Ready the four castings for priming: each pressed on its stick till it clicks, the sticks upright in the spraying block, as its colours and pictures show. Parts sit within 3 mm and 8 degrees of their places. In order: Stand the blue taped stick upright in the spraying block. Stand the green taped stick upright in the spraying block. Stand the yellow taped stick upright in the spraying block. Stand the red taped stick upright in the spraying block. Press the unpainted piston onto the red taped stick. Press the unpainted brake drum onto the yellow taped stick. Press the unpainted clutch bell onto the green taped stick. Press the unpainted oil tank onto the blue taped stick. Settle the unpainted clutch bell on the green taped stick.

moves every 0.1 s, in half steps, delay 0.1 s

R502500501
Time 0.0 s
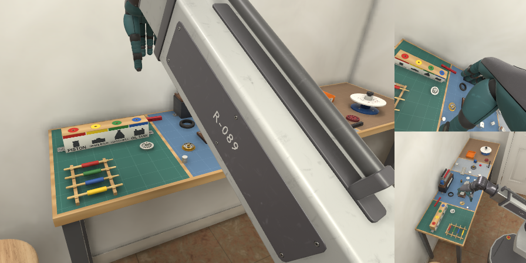C530 R470541402500600501483499599093t515490622i521603619m504605623r487605619l472601598e490504358

B500495500
B498482500
B497467500
B497457499
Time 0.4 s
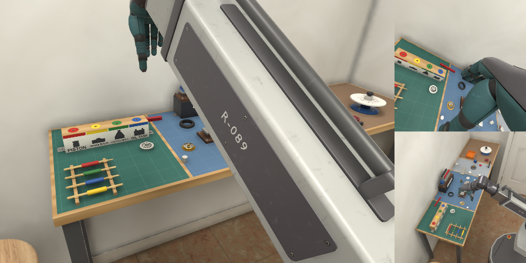C530 R474541402500600501483499599093t515490622i521603619m504605623r487605619l472601598e494504358

B497457499
B497464500
B498478500
hold
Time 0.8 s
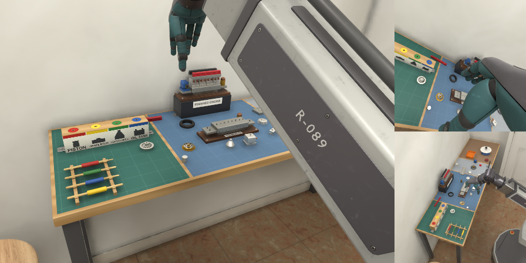C530 R493541404499600501483499599093t515490622i521603619m504605623r487605619l472601598e511504360

hold
hold
hold
hold
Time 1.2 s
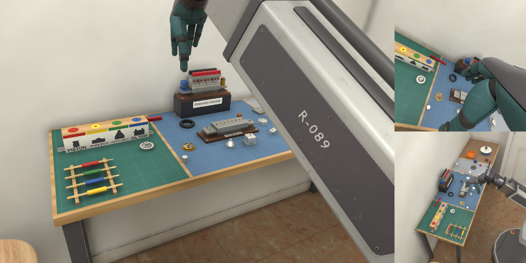C530 R493541404500600501483499599093t515490622i521603619m504605623r487605619l472601598e513504360

hold
Ri501500500r500495501l500499500
Rm501500500r500474502l501486506
Ri502500500m502500500r501442488l504458504
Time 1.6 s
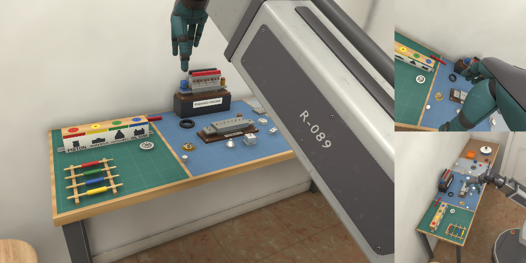C530 R493541404500600501483499599093t515490622i522603619m504605623r488602620l472600599e513504360

Rm502500500r503437465l508440486
Rr504457462l508449469
Rr503483470l506473471
Rr501496490l503493484
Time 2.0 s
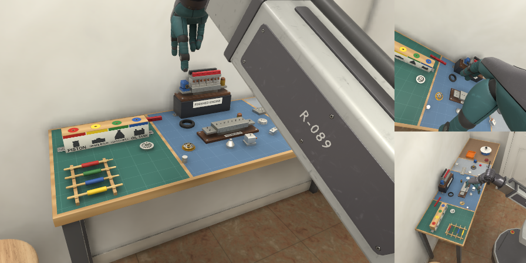C530 R493541404500600501483499599093t515490622i523603619m506605623r491534588l479537583e513504360

Rr500499497l502499496
R498504501t500503500i500498501m500497500r500499496l502499496
R489514499500498500500t500507500i500494502m500493500r500499496
R476530494499496502500t500510500i500492503m500490500
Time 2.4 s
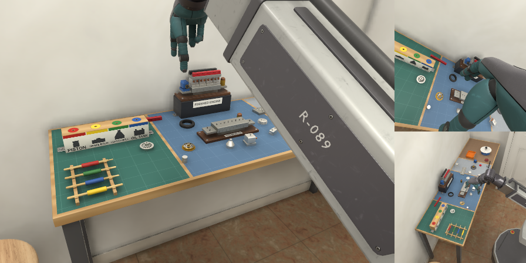C530 R492542404500600501483499599093t515492622i523602620m506603623r491532580l481533573e513504360

R460548491499494502500t500511500i500490503m500489500
R449560488499492502500t500511500i500490502m500489500
R439570484499490502500t500511500i500489501m500489500
R434574481499490504500t500510500i500489501m500489500
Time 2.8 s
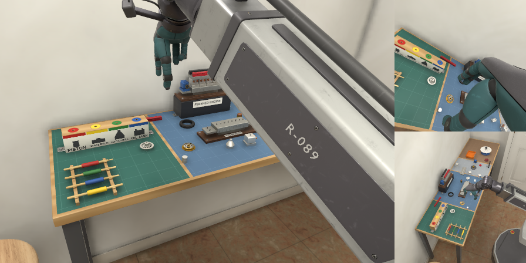C530 R482553401498600500478500597070t515505622i523590623m506590623r491531579l482533571e508513358

R434576481499490504500t500507500i500489500m500489500
R435574483499490504500t500506500i500489500m500489500
R434576481497490505500t500505500i500491500m500489500
R434576481497490505500t500506500i500491500m500489500
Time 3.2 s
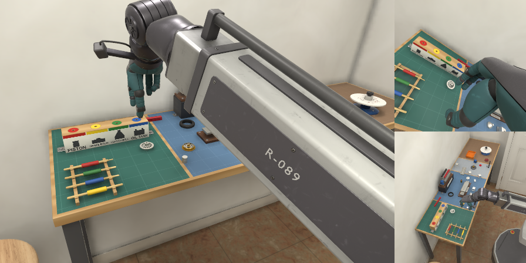C530 R467570397496600499470500595046t515515622i523576623m506576623r491531579l482533571e498526355

R435576483499490504500t500507500m500495500
R435574483499490504500t500508500i500493500m500495500
R435574483499488504500t500508500
R437574484499490504500t500504500
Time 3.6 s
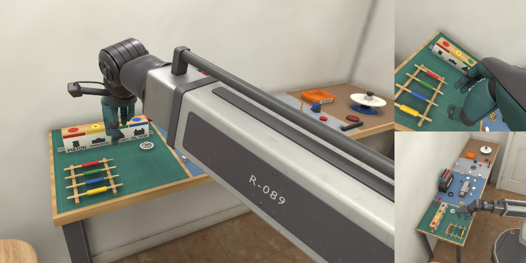C530 R452587392494600498463500593029t515523622i523567623m506567623r491531579l482533571e488540353

R446572486499492502500t500505500
R460566491499494502500t500504499i500498499m500498499r500500499
R480554495499496502500t500510497i500495499m500495498r500499497l501499498
R494534500t500502500i500501500m501500500r500500499l501500500
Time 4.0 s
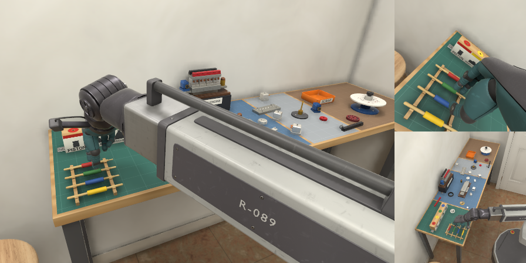C530 R441602389493600496457500590020t515529622i523564623m506565623r491531578l482532571e479553352

R501514502m500501501
hold
Rm500501500l500500501
hold
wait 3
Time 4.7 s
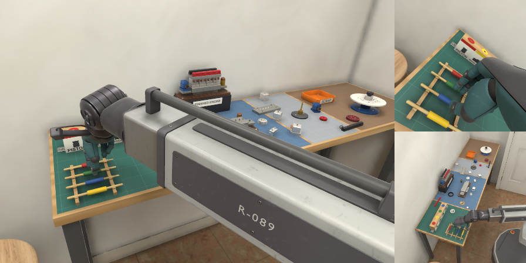C530 R440606389492600496457500590020t515530622i523565623m506565623r491532578l481532571e479557352

hold
R503522503
R503544503
R501542502
R502530501
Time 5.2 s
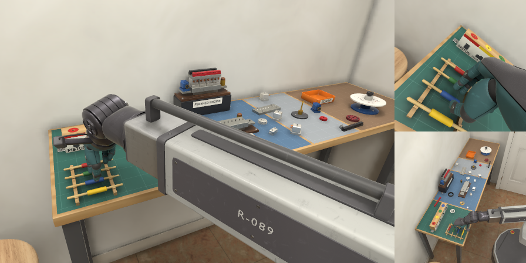C530 R441612389492600496457500590020t515530622i523565623m506565623r491532578l481532571e479561352

R502522501501500502500
R502518501
R501514502
R501508502
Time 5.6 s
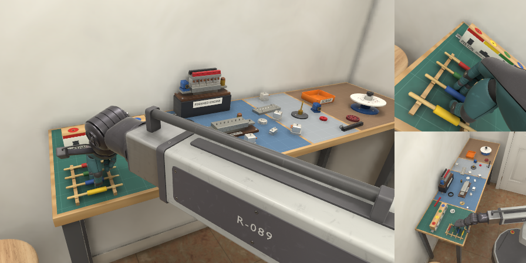C530 R441617389492600496457500590020t515530622i523565623m506565623r491532578l481532571e480566352

R501504502
Rm500501501
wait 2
R502498499
R504492499m500502501
hold
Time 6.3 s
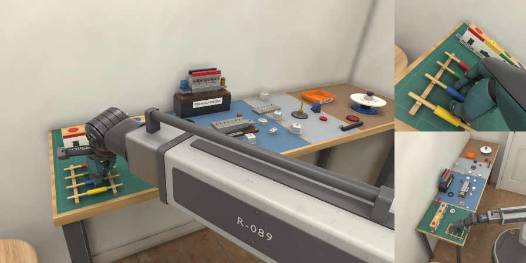C530 R441617389492600497457500590020t515530622i523565623m506565623r491532578l481532571e480566352

hold
R501498502m500499500
hold
Rt500502500i500498500m500498500
Rt500506500i500495500m500495500
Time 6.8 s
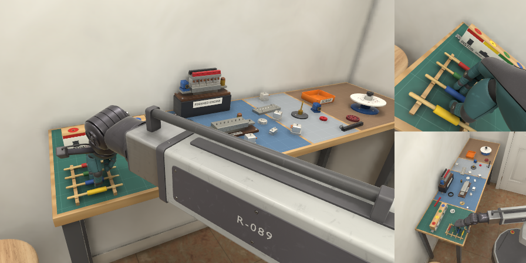C530 R441616389492600496457500590020t515530622i523565623m506565623r491532578l481532571e480566352

Rm500494500
Rt500505500i500495499m500494500
Rt500504500i500496499m500499500
Rt500500499i500501500m500498499
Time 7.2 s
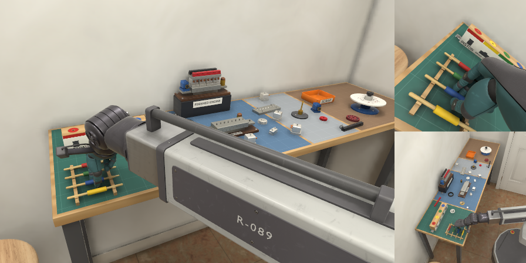C530 R441616389492600496457500590010t515536622i523560622m506560624r491532578l481532571e480566352

Rt500505498i500499500m500496498r500499499l501500499
Rt501509496i499496499m500493497r500499496l502499496
hold
R502492501r500499496l502500496
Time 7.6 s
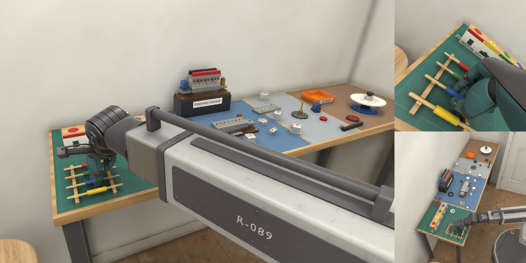C530 R441616389492600496457500590008t515537622i523560622m507560623r491531576l482531568e480566352

R502480501r500499496l502500496
R501462504m499494498r500499496l501500496
R502452508503498497500r500499496l501499496
R504454522511494488500r500499496l501499496
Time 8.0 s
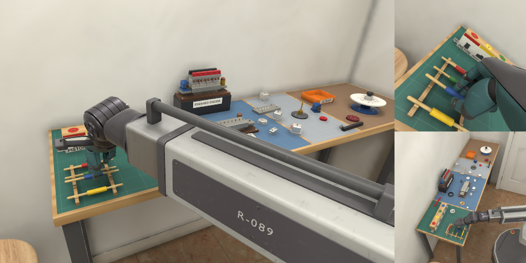C530 R441610389492600497457499590008t516537621i523560622m507559623r492530572l483531563e480562352

R505464534520490482500t500508497r500499496l501500496
R506472542523486479500r500499496
R508478543525486478500r500499496
R508482543525486478500r500500496l500501498
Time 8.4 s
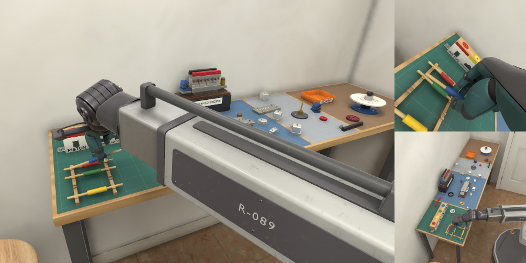C530 R443602398508599514448492585008t516537621i523560622m506559623r492528567l484531558e476556354

R508482543525486478500
R508482543527486478500
R510482543525486478500r500500497
R510482543525486478500
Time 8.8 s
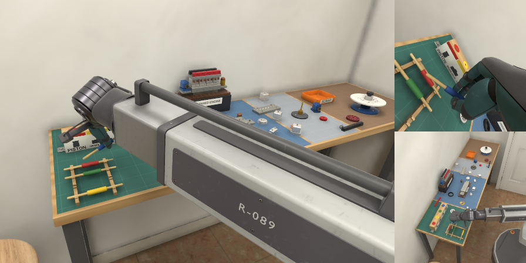C530 R444598407520593532438487577008t516537621i523560622m506559623r492528565l483531556e474556356

R510484543527488478500
R508484543527486478500
R509484545525486478500
R510484543525486478500
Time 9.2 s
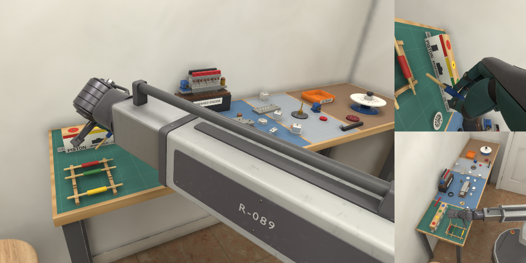C530 R447594417530580552428484567008t516537621i523560622m506559623r492528564l483531556e473557358

R510484543527486478500
R510484543526486480500
R511484545525486478500
R513486544525486478500
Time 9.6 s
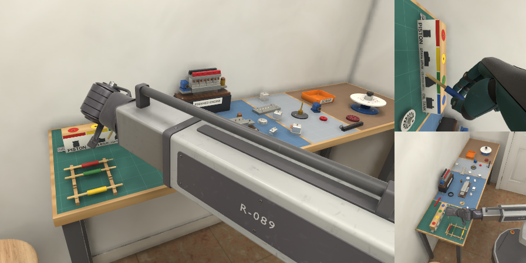C530 R449589429537560571417485554008t516537621i523560622m506559623r492528564l483531556e474561363

R511486545525486478500t499507498
R511484545525486478500
R513484544527486478500
R513486544527486478500
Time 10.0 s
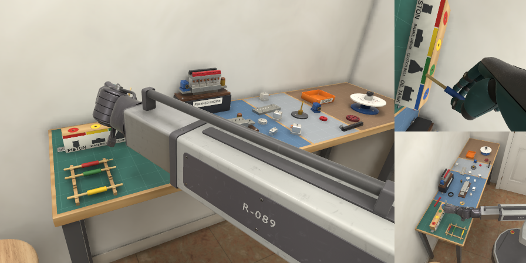C530 R451585438537541584411490544008t515536622i523560622m506559623r492528564l483531556e476563367

R513486546525486478500
R514488548524486481500
R513494546522488483500
R513508540515492487500
